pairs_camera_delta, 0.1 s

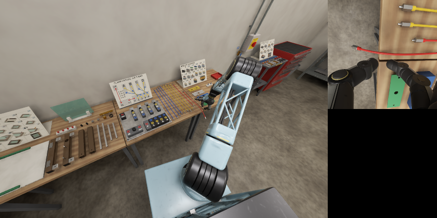R 440 -24 1220, -8 54 84, -47 -76 45, 16, tips 0 -21 176, 30 124 157, 0 19 178, -30 124 157. Base. Head -17 49. Camera 1835, 0 -66 -75

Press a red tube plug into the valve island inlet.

position x=+2 y=+2 z=-6 rotation rx=-0.5 ry=+13.1 rz=+14.9 grip=+2 thumb thumb_x=+0 thumb_y=-1 thumb_z=+0 index index_x=+0 index_y=+0 index_z=+0 middle middle_x=+0 middle_y=+1 middle_z=+0 ring ring_x=+0 ring_y=+0 ring_z=+0 | base forward=+0 left=+0 turn_left=+0.0 | head pan=+0.1 tilt=+0.0
